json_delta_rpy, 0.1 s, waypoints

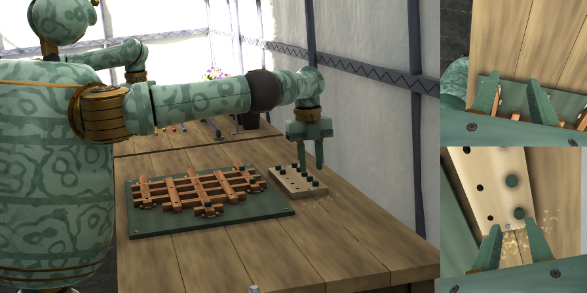R 642 -265 63, -1 1 -100, 85 -52 -1, 31. L 523 303 158, 0 0 -100, 85 -53 0, 37. Base. Camera -567 -1386 515, 62 75 -23, 75 -65 -10

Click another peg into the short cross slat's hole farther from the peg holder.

{"right": {"position": {"x": 8.0, "y": -2.9, "z": -8.7}, "rotation": {"roll": -0.2, "pitch": -0.7, "yaw": 0.4}}, "left": {"position": {"x": -0.5, "y": -0.4, "z": -0.4}, "rotation": {"roll": 0.1, "pitch": -0.2, "yaw": 0.0}}, "base": {"forward": -0.2, "left": 0.6, "turn_left": 0.0}}
